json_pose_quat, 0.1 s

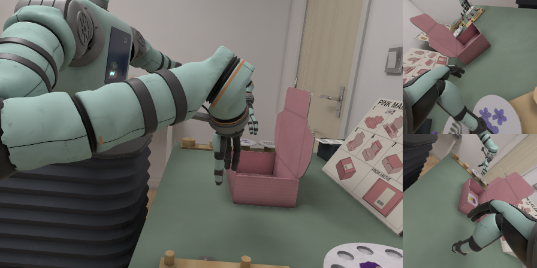R 374 -266 934, 3 7 -100, 34 94 7, 59, tips 12 3 105, 18 75 106, 4 76 106. L 495 341 890, 1 -4 -100, -27 96 -4, 81, tips 13 28 92, 18 -106 93, 3 -107 94. Base. Camera 324 -799 1117, 0 98 -21, 100 1 8
{"right": {"position": [0.374, -0.266, 0.934], "rotation": [0.007, 0.171, 0.985, 0.035], "gripper": 0.059, "thumb": [0.012, 0.003, 0.105], "index": [0.018, 0.075, 0.106], "middle": [0.004, 0.076, 0.106]}, "left": {"position": [0.495, 0.341, 0.890], "rotation": [0.001, -0.134, 0.991, -0.022], "gripper": 0.081, "thumb": [0.013, 0.028, 0.092], "index": [0.018, -0.106, 0.093], "middle": [0.003, -0.107, 0.094]}, "base": [0.000, 0.000, 0.000]}

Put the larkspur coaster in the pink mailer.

{"right": {"thumb": [0.013, 0.003, 0.105]}, "left": {"position": [0.501, 0.378, 0.881], "rotation": [0.001, -0.135, 0.991, -0.018]}}
